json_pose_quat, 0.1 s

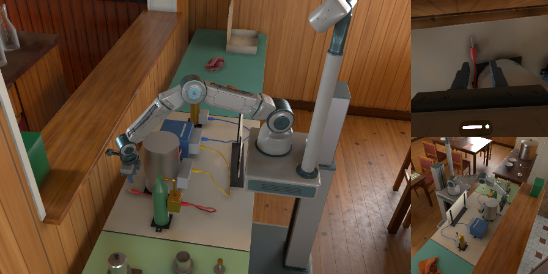R 666 157 848, 3 -21 -98, -1 -98 21, 36. Base. Camera 176 1399 2045, 11 -80 -60, -99 -15 3
{"arm": {"position": [0.666, 0.157, 0.848], "rotation": [0.103, 0.995, -0.003, 0.013], "gripper": 0.036}, "base": [0.000, 0.000, 0.000]}

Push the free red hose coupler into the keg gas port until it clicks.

{"arm": {"position": [0.664, 0.157, 0.822], "rotation": [0.104, 0.995, -0.007, 0.012]}}
